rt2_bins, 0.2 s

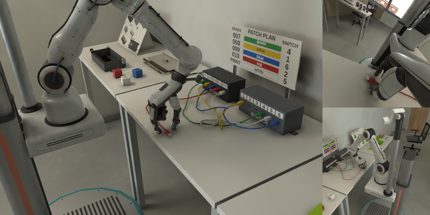R 408 -193 25, -1 -14 -99, -99 15 -1, 23, tips 22 35 177, 22 97 178, 9 62 105, -14 57 94, -31 56 84. Base. Camera -31 -1128 663, 36 81 -47, 89 -44 -7

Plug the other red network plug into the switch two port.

0 128 128 127 128 128 127 212 128 128 128 128 128 128 128 128 128 128 128 128 128 128 128 128 128 128
